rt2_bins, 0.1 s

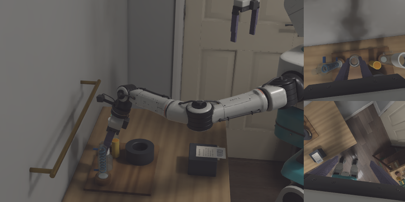R 434 -74 424, 0 0 -100, 0 -100 0, 128. L 546 620 102, 26 22 -94, 65 -76 0, 35. Camera -648 1602 1100, 62 -64 -46, -71 -70 2

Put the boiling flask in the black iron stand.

0 128 128 128 128 128 128 0 128 128 136 128 128 128 195
